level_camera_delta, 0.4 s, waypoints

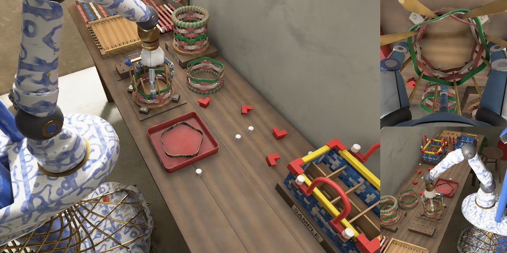R -141 672 780, 1 100 -3, 2 3 100, 139, tips 0 -78 147, 78 48 141, -54 32 147. Base. Camera 757, -1 77 63, 100 1 0

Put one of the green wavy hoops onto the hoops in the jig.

R500470500500501501503t500489496i511504491m481510500 B500500500
